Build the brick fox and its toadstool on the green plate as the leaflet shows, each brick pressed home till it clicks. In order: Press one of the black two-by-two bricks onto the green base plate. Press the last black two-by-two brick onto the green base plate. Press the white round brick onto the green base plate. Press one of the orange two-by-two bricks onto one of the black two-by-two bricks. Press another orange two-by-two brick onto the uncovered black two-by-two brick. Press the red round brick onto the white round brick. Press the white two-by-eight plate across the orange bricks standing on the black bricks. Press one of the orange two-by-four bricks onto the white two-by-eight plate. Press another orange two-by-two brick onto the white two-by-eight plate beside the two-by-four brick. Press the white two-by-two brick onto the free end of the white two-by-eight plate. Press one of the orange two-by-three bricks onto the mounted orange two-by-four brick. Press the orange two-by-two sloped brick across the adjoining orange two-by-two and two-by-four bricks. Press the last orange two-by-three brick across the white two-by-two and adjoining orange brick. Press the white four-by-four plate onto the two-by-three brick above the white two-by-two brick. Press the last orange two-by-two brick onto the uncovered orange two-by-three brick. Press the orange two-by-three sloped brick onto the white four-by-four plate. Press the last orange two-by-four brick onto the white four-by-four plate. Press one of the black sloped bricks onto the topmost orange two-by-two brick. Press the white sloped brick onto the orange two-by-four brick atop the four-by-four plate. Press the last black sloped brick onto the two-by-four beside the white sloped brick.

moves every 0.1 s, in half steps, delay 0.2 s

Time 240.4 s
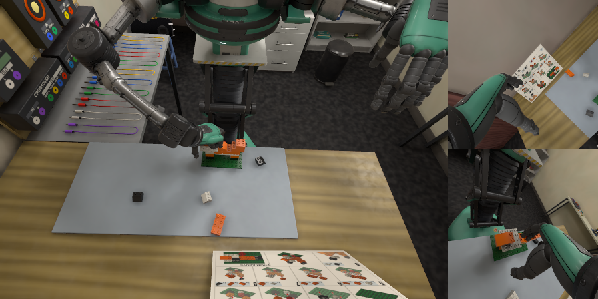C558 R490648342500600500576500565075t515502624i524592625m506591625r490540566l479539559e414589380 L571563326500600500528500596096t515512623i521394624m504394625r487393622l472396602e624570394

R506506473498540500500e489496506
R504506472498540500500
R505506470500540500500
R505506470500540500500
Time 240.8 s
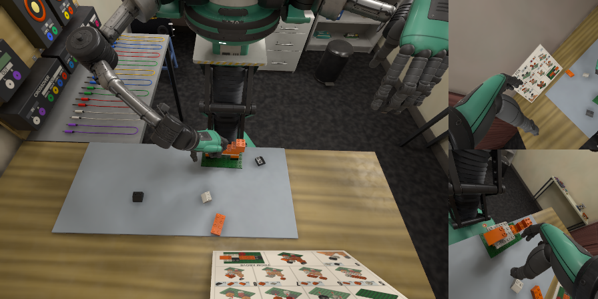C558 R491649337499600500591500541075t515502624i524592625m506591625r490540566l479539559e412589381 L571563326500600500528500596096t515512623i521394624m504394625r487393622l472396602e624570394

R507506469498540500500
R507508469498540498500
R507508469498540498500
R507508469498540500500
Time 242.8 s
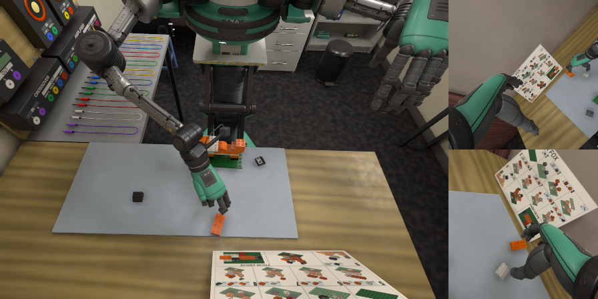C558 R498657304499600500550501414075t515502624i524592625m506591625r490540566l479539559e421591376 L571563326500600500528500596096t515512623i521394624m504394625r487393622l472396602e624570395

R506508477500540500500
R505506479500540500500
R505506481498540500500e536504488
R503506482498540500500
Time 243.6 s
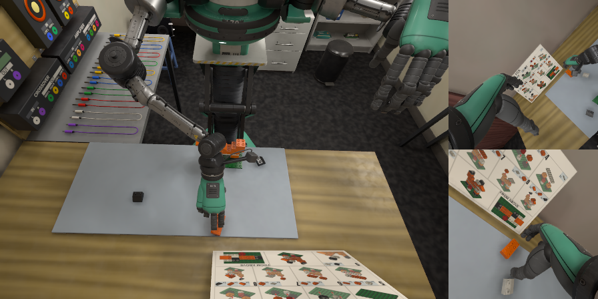C558 R500661294500600500494500400075t515502624i524592625m506591625r490540566l479539559e437595372 L571563326500600500528500596096t515512623i521394624m504394625r487393622l472396602e624570395

R505516481500524502500
R505520479500514502500
R503518484
R499512494498502500500
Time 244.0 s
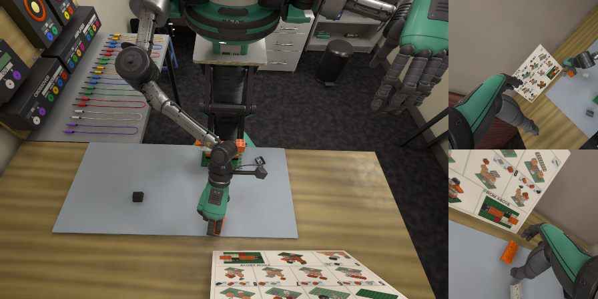C558 R501663290499600501474500404075t515502624i524592625m506591625r490540566l479539559e447597371 L571563326500600500528500596096t515512623i521394624m504394625r487393622l472396602e624570395

R500504498
hold
hold
hold
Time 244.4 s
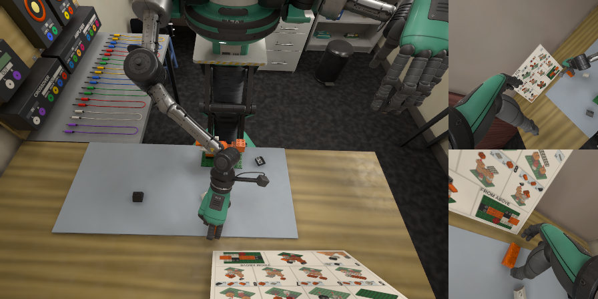C558 R501666288500600500472500404075t515502624i524592625m506591625r490540566l479539559e449597371 L571563326500600500528500596096t515512623i521394624m504394625r487393622l472396602e624570395

hold
R498524500
R498546500
R498554502
R500544502
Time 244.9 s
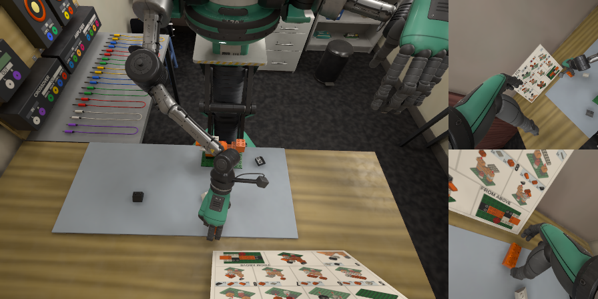C558 R501670288500600500472500404075t515502624i524592625m506591625r490540566l479539559e450599372 L571563326500600500528500596096t515512623i521394624m504394625r487393622l472396602e624570395

R500530502
R500518500
R498508500500500500500
hold
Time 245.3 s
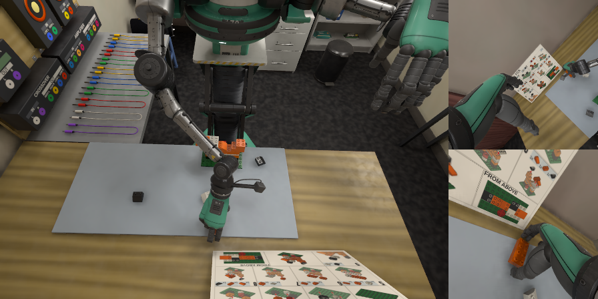C558 R501677288500600500472500404075t515502624i524592625m506591625r490540566l479539559e454602373 L571563326500600500528500596096t515512623i521394624m504394625r487393622l472396602e624570395

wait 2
R500500500t500504500i500496500m500497500
R500502500t500506500i500494500m500495500
Rt500506500i500494500m500495500
Rt500506500i500494500m500495500
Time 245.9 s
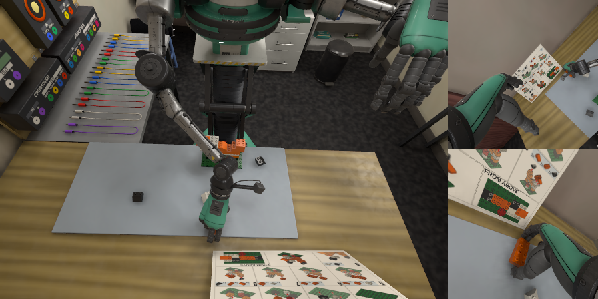C558 R501678288500600500472500404069t515505624i524588625m506589625r490540566l479539559e454602373 L571563326500600500528500596096t515512623i521394624m504394625r487393622l472396602e624570395

Rt500505500i500494500m500495500
Rt500501500i500499500m500495500
R500498500t500502500i500499500m500500501
R500494500t500511500i499496500m500497500r500500499l500500499
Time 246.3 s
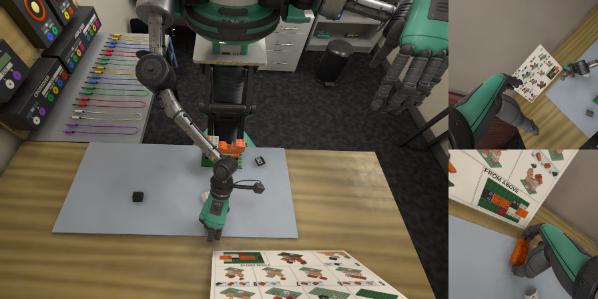C558 R501678288500600500472500404061t515508624i524584625m506584625r490540566l479539559e454602373 L571563326500600500528500596096t515512623i521394624m504394625r487393622l472396602e624570395

R499478506t501521499i499491500m500493499r500500497l500500497e479488493
R500458514500498500500t502525497i499488499m500489497
R496442536500494500500i499487499r500500497
R495436558500492498500t501524497i499486499m500487498r500500497l501501498
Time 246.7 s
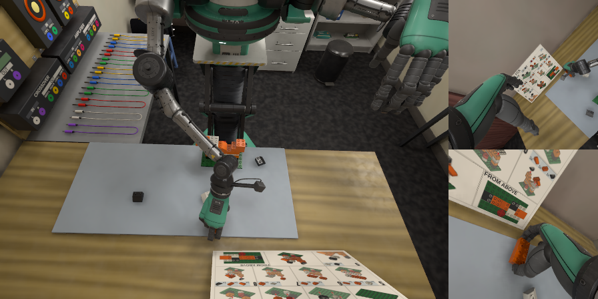C558 R501673291500600500473500404058t515511625i524584625m506584625r490540563l479539557e450600372 L571563326500600500528500596096t515512623i521394624m504394625r487393622l472396602e624570394

R493436580500490500500t501524496m500488498l501501498
R493442596502490500500r500500497l501501498e419484513
R493450604502490500500r500500497l500500498e424484518
R493456606502490500500e434486520
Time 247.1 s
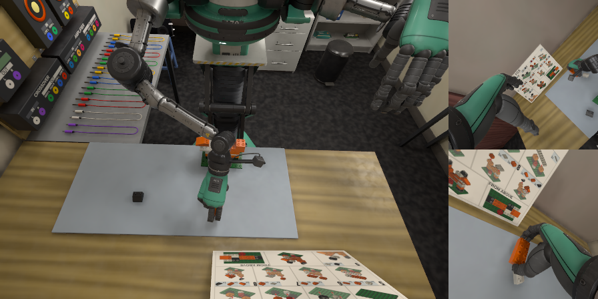C558 R500661305500600499479499402058t515511624i524583625m506584625r490540561l479540554e433597374 L571563326500600500528500596096t515512623i521394624m504394625r487393622l472396602e624570394

R493456606502490500500r500501497l500500498e442490521
R493456608502490500500e450490520
R493458608502490500500e456492521
R493462608502490500500r499501499l500501499e462492520
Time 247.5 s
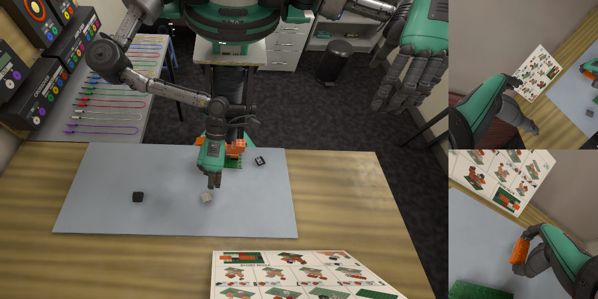C558 R498652328500600499486499401058t515511624i524583625m507584625r490541557l479540552e420595378 L571563326500600500528500596096t515512623i521394624m504394625r487393622l472396602e624570394

R494476602502490500500e469496519
R495492592502490500500
R497510568502492500500t502524497r500502499
R497526542
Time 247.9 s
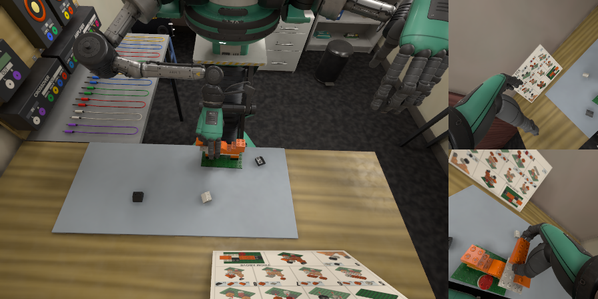C558 R497646349500600499493499400058t515511624i524583625m507584625r490542557l478541551e413594383 L571563326500600500528500596096t515512623i521394624m504394625r487393622l472396602e624570394

R499526518
R499518506502500500500
hold
hold
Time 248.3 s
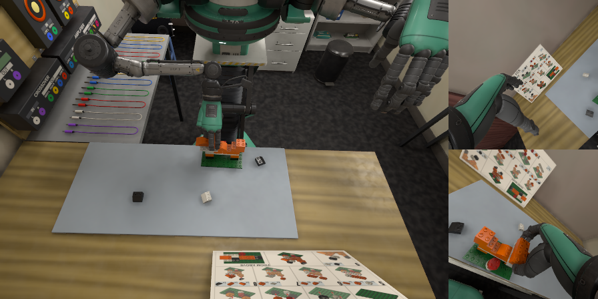C558 R496651355500600500495500400058t515510624i524583625m507584625r490543556l478541551e412597385 L571563326500600500528500596096t515512623i521394624m504394625r487393622l472396602e624570394

hold
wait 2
R498506502502500502500
R495512503
R495510503
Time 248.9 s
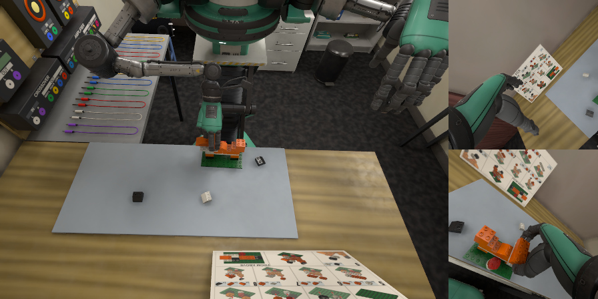C558 R496652355499600501495501400058t515510624i524583625m507584625r490543556l478541551e412597385 L571563326500600500528500596096t515512623i521394624m504394625r487393622l472396602e624570394

R496506499
R498506500
R498506500
hold
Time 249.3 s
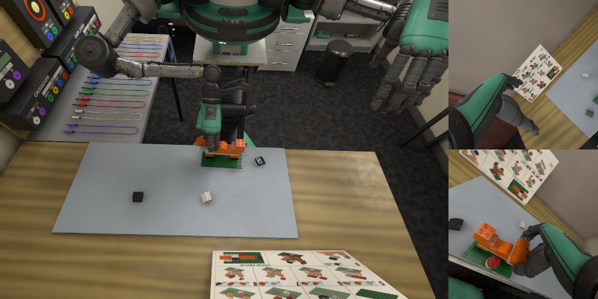C558 R495653355499600501495501400058t515510624i524583625m507584625r490543556l478541551e411597385 L571563326500600500528500596096t515512623i521394624m504394625r487393622l472396602e624570394

R500502500
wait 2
R498512502t503532494i499484498m499486497
R498522502t503533493i499483498m499485497
R496530501
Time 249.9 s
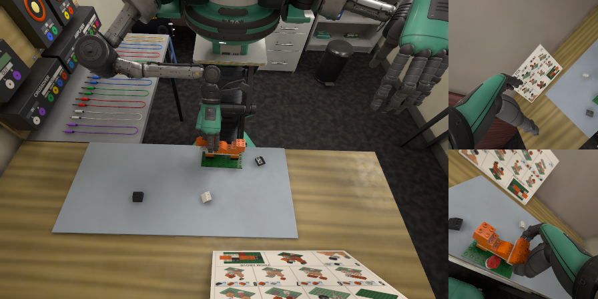C558 R495654355499600501495501400058t515510624i524583625m506583625r490543556l478541551e411598386 L571563326500600500528500596096t515512623i521394624m504394625r487393622l472396602e624570394

R496534501t503533493
R495530503e502504500
hold
hold
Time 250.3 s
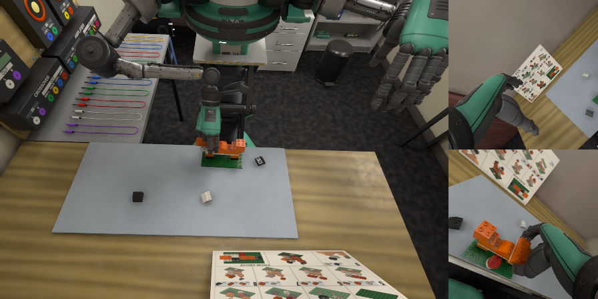C558 R495657355500600500495500400057t515511624i524583625m506583625r490543556l478541551e411598386 L571563327500600500528500596096t515512623i521394624m504394625r487393622l472396602e624570395

hold
R500508502t501525496i499487499m500488498
R500502500t500508500i499496500m500496500
R500500500t500499500i500501500m500501500
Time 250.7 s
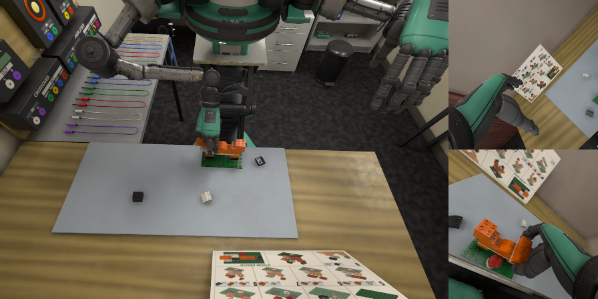C558 R495657355500600500495500400057t515511624i524583625m506583625r490543556l478541551e411598386 L571563327500600500528500596096t515512623i521394624m504394625r487393622l472396602e624570394

R500498500t500499500
Rt500499500i500502500m500502500
R502492500t500498500i500502500m500502500
R502478500t500494500i500506500m500506500r500499501l500499501
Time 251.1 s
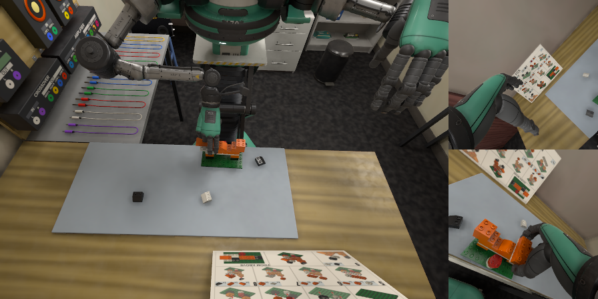C558 R495657355499600501495501400062t515508624i524585625m506585625r490543556l478541551e411598386 L571563326500600500528500596096t515512623i521394624m504394625r487393622l472396602e624570394

R506458499t500494500i500506500m500507500r500500503l501498503
R516440499500492500500t500496500i500503500m500504500r500499504l500498505
R533430497500486500500t500499500m500500501r500497505e516472474
R560444493500480500500t500501500m500499500r500498506
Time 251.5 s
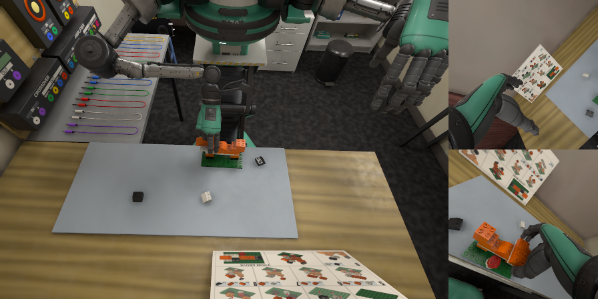C558 R496651355499600501496501400073t515503624i524591625m506591625r490543558l479540553e412596384 L571563326500600500528500596096t515512623i521394624m504394625r487393622l472396602e624570394

R587464490500476500500r500500504l501500502
R599488490500476500500r500501503
R603502488500478498500r500500502l501500502e581504464
R603514490500480498500l500500502e582506471
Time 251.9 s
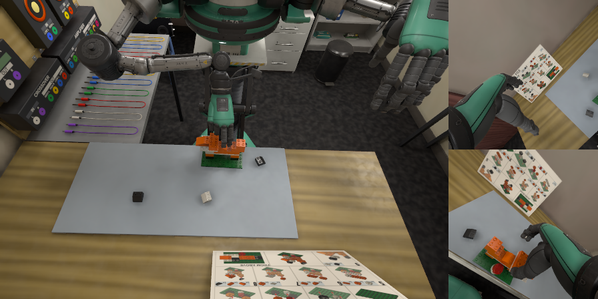C558 R510641353499600501511501401073t515503624i524590625m506591625r490541564l479539557e424594376 L571563326500600500528500596096t515512623i521394624m504394625r487393622l472396602e624570394

R599522490498480498500e580508481
R584544491498478500500
R568566493498478500500
R545580495498482498500
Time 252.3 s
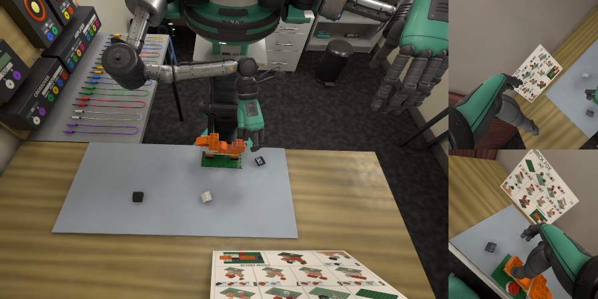C558 R531644351499600501526501403072t515503624i524590625m506591625r490541566l479539559e440596372 L571563326500600500528500596096t515512623i521394624m504394625r487393622l472396602e624570395

R525580496500486498500
R511568498e507522509
R504552501e505516507
R500534502
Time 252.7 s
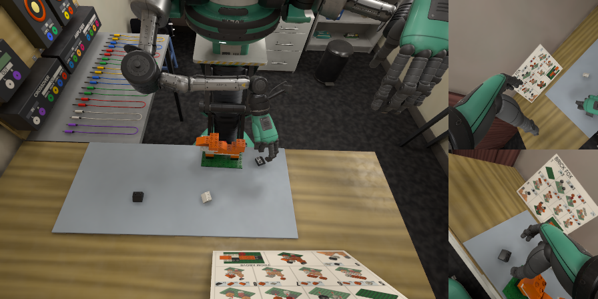C558 R540661350499600501538501407072t515503624i524590625m506591625r490541566l478539559e445601373 L571563326500600500528500596096t515512623i521394624m504394625r487393622l472396602e624570395

R500518500
hold
hold
R498500500
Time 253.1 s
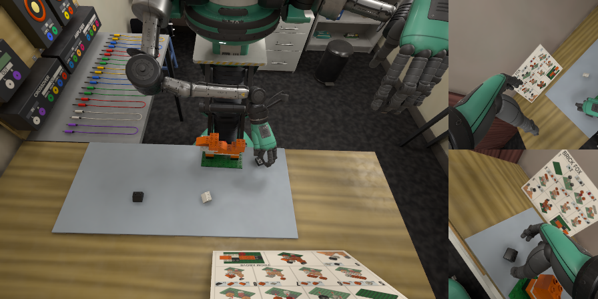C558 R540666350500600501538501407072t515503624i524590625m506591625r490541566l478539559e446603374 L571563326500600500528500596096t515512623i521394624m504394625r487393622l472396602e624570394

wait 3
R500502500t500506500i499494500m500494500
R498504500498498500500t500512500i499488500m500489500
R498506502t500513500i500488500m500488500
R498508502t500503500i500499500m500499500
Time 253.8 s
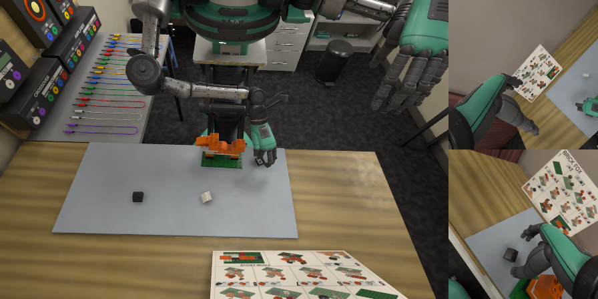C558 R540666350500600500538501407067t515506624i524587625m506588625r490541566l478539559e446603374 L571563326500600500528500596096t515512623i521394624m504394625r487393622l472396602e624570394

R500508500t501512499i500495500m500495499r500500499l500500499
R500508500t500502500i500497500m500496500r500500501l500500501
R500508502t500503500m500496500
R498510502t500503500i500497500m500498500r500500501l501500501
